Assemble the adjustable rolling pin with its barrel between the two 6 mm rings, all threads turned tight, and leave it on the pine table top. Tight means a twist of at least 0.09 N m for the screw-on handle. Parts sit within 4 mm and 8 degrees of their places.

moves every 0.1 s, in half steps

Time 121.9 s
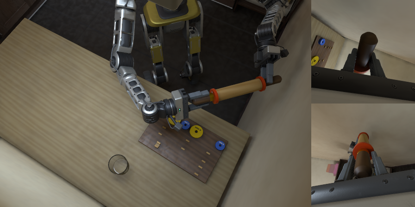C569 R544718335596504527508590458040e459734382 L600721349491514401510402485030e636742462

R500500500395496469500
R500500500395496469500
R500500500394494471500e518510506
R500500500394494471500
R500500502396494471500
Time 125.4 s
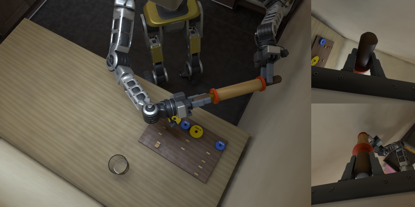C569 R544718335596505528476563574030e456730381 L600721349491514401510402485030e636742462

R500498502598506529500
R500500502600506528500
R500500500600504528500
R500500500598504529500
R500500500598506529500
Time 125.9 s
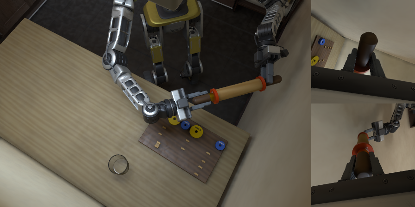C569 R544718335596505528475471592030e453726380 L600721349491514401510402485030e636742462

R499500502598506529500
R500500500600504528500
R500500500593504526500
R500500500558504516500
hold
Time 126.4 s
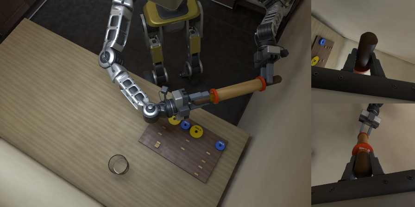C569 R544718335596504527492409542030e450723380 L600721349491514401510402485030e636742462

hold
hold
R500500502498500499510
R500500502487500497500
R500500500451498488500
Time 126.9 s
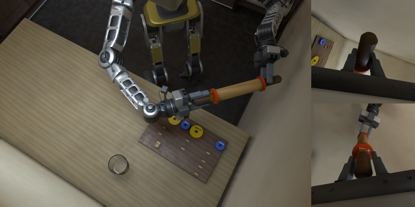C569 R544718335596504527492410542040e451723380 L600721349491514401510402485030e636742462

R498498500415496476500
R500500502398494470500
R500500502393494469500
R500500500394496471500e514522505
R500500500396496471500
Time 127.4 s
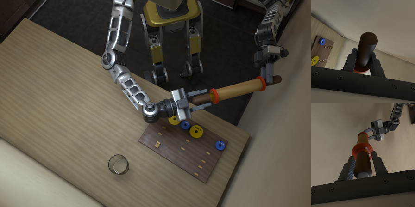C569 R544718335596505527474484595040e453728381 L600721349491514401510402485030e636742462

R500500500396494471500
R500500500394494471500
R500498500393496469500
R499498502395496469500
R500500502396494471500
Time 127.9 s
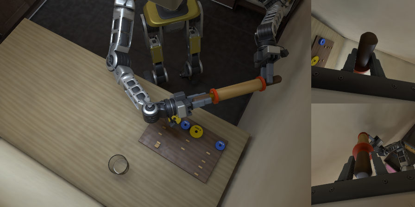C569 R544718335596505527479577561040e456731382 L600721349491514401510402485030e636742462

R500500500394494471500
R500500500393494469500
R500500500395494469500
R500500500396496471500
R498500500396496471500
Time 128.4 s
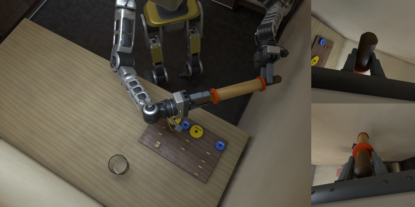C569 R544718335596505528502597476040e459734382 L600721349491514401510402485030e636742462

R500498502393494469500
R500500502393494469500
R500500500396496471500
R500498500396496471500
R500498502393494469500
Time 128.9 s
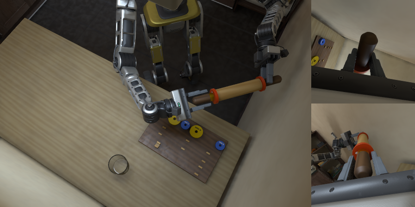C569 R544718335596505527526519405040e462736383 L600721349491514401510402485030e636742462

R500500502393494469500
R500500500396494471500
R500500500396494471500e517508504
R498500500393496469500
R500500500395496469500
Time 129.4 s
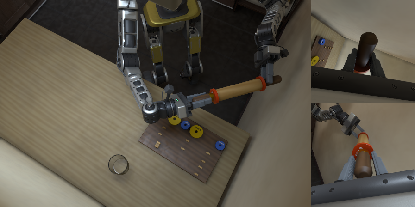C569 R544718335596504527521425437040e466738384 L600721349491514401510402485030e636742462

R500498500396494471500
R500500500400494474487
R500498500435496481500
R500498502480500495500
R500498502534502510500
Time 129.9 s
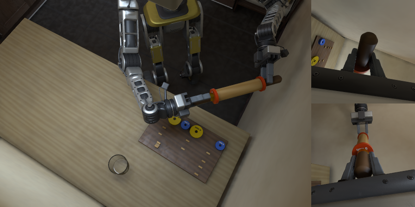C569 R544718335596505527505400499030e467739384 L600721349490514401510402485030e636742462

R500500502578504521500
R500500500598504527500
R500500500600506528500
R500498500598506529500
R500500502600506528500e496498499
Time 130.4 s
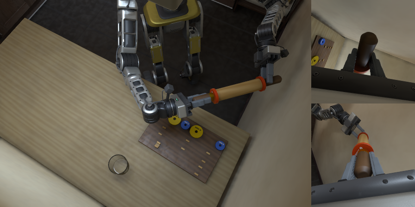C569 R544718335596505527523431432030e465737384 L600721349490514401510402485030e636742462

R500500500600506528500
R500500500600506526500
R500500500598506527500
R500500500598504529500
R500498502600504528500
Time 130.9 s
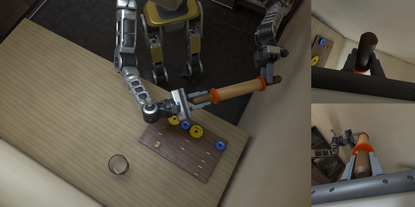C569 R544718335596505527526520406030e463736383 L600721349490514401510402485030e636742462

R500500502600506528500
R500500502598506529500
R500498500598504529500
R500500500600504528500
R500500500600506528500
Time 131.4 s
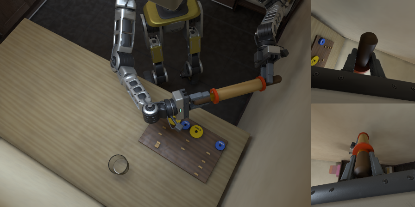C569 R544718335596504527504596471030e459734382 L600721349491514401510402485030e636742462

R500500502598506529500e493496498
R500498502598504529500
R500500500600504528500
R500500500600504528500
R500500502598504529500
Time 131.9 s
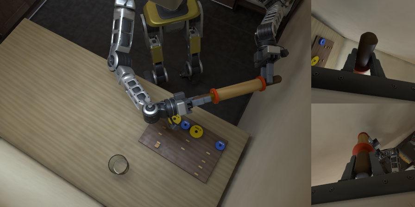C569 R544718335596504527479577560030e457731382 L600721349491514401510402485030e636742462

R500498502598506529500
R500500502600506528500
R500500500600504528500
R500500500598504529500
R500498502591504526500
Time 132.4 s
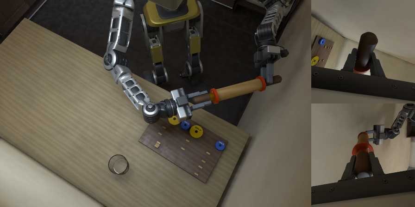C569 R544718335596505527473491596030e454728381 L600721349491514401510402485030e636742462

R500500502558504516500
hold
hold
R500500500500500500500
R500498500500500500510
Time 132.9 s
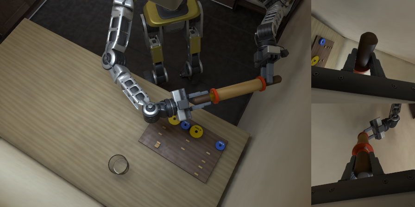C569 R544718335596505527476465591030e453727380 L600721349490514401510402485030e636742462

R500498500498500499500
R500500502487500497500
R500502500451498488500
R500500500415496476500
R500500500398494470500
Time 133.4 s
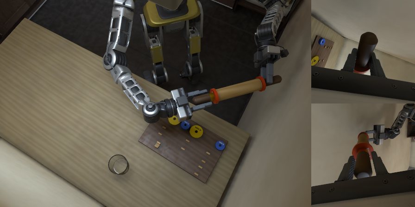C569 R544718335596505527473500596040e454728381 L600721349491514401510402485030e636742462

R500500502396494471500
R500500502396494471500
R500498500395496469500
R500500500395496469500
R500500502394496471500e516518504
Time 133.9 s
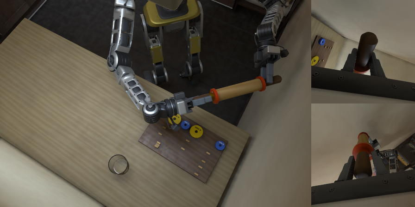C569 R544718335596504527485591539040e457732382 L600721349491514401510402485030e636742462

R498498500394496471500
R498500500396494471500
R500500500396494471500
R500500502402494471487
R500500502435496481500
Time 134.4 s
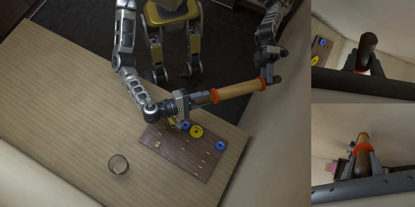C569 R544718335596505528509589455031e461735383 L600721349491514401510402485030e636742462

R500500500480500495500
R500500500531502509500
R500500500569504520500
R500498500585504524500
R500498500589504525500
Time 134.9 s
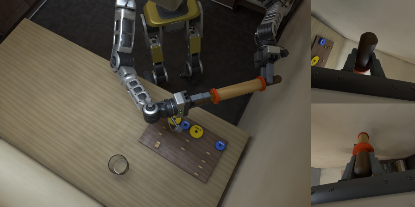C569 R544718335596504528500599485030e459734382 L600721349491514401510402485030e636742462

R500498500589506527500
R500500500589506527500
R500500500589504525500
R500500502584504522500
R500498500553502515500
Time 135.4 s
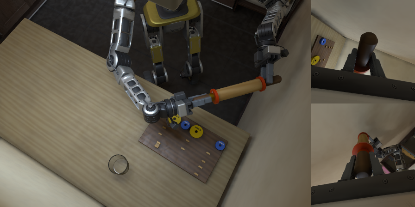C569 R544718335596505527479576561031e456731381 L600721349490515402510402484030e636741462

hold
R500500502
hold
hold
R500500500502500500518
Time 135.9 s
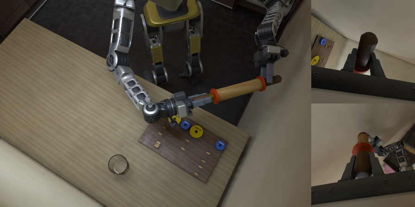C569 R544718335596505528477571567030e456731381 L600721349490515402510402484030e636741462

hold
hold
hold
R496498501
R483498496
R463498491
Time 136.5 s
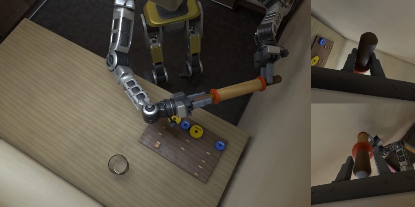C569 R544718335596504528477570567048e456731381 L600721349491514401510402485030e636742462

R440496484
R424496478
R420496477
R422496479
R438496485
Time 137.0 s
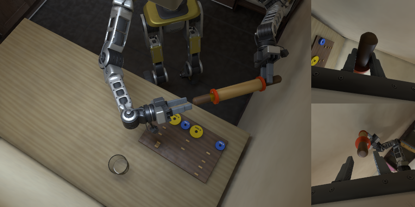C569 R524717329596504527478570568048e448727382 L600721349491514401510402485030e636742462

R458496490
R478498495
hold
R500500500
hold
B500500499
